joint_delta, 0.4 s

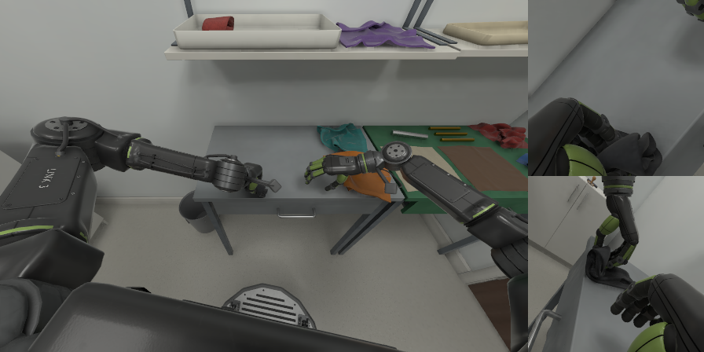R joints 61 45 -67 85 123 -59 -70, 484 -104 831, 0 37 -93, 0 93 37, 62, tips 15 8 124, 21 85 126, 4 85 125, -13 86 121, -28 88 109. L joints 88 41 -108 125 37 -72 91, 444 107 809, 3 0 -100, -99 12 -3, 8, tips 16 -37 122, 21 -61 124, 5 -61 124, -13 -58 122, -28 -60 110. Torso joints 337. Base. Head 10 50. Camera 99 13 1301, 63 11 -77, 17 -98 0

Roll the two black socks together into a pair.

R499500500500500500499501t500500500i500500500m500500500r500500500l500500500 L532464527408709485455497t500498499i500501500m500501500r500500500l500499500 B500500500
